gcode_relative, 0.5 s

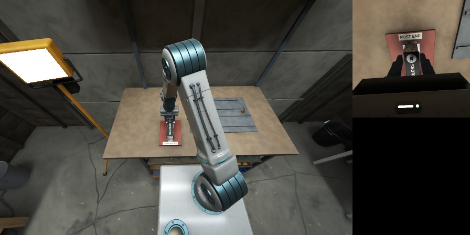R 491 177 93, 0 0 -100, 0 -100 0, 40. Base. Camera -3 148 795, 59 -2 -81, -3 -100 0

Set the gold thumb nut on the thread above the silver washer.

G91 G1 X4.1 Y-2.8 Z13.2 A0.0 B0.0 C0.0 S44.6
